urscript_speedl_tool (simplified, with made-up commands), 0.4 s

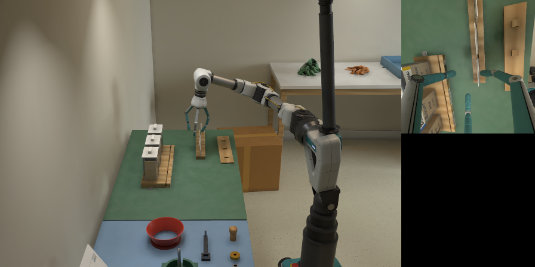R -33 1014 2176, -13 99 0, 81 11 -57, 68, tips 0 -40 199, 35 20 200, -35 20 200. Base. Camera 1156, 0 43 90, 100 0 0

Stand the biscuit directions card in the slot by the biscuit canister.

speedl(in_tool([0.029, 0.033, 0.036, -0.12, 0.15, 0.64]), a=5)
rq_move(157)
set_thumb([0.000, 0.000, 0.000])
set_index([0.000, 0.000, 0.000])
set_middle([0.000, 0.000, 0.000])
set_base([0.000, 0.000, 0.000])
